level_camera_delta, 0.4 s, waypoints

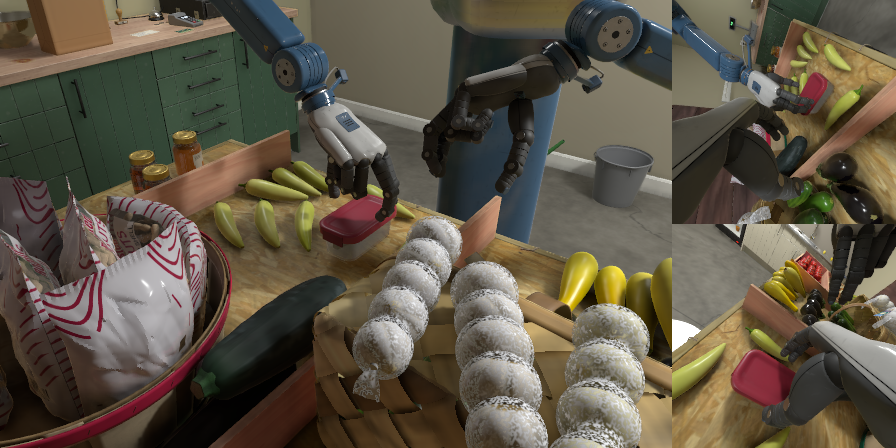R 38 516 921, 0 100 1, 76 1 -65, 103, tips 21 4 177, 33 129 178, 9 129 178, -14 57 94, -30 56 85. L 210 383 768, -33 81 -48, 82 0 -57, 88, tips 21 -12 177, 34 -121 178, 9 -121 178, -14 -57 94, -30 -55 85. Camera 1467, -1 53 85, 100 2 0

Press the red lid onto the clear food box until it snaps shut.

R500500500500500500474t500514500i500485500m500486500r500500500l500500500 L500500500501500500501t500499500i500500500m500500500r500500499l500500500
